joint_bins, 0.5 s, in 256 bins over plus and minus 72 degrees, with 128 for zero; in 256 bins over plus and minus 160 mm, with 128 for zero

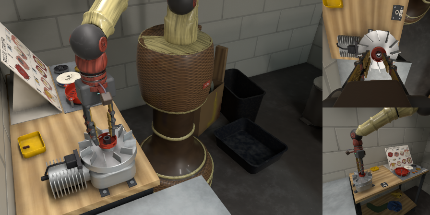R joints 71 41 20 53 0 66 127, 284 -715 162, 0 1 -100, 31 95 1, 41. Torso joints 245. Base. Camera 831 -1110 718, -52 62 -58, 77 64 0

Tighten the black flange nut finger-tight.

127 128 128 129 127 127 27 79 128 128 128 128
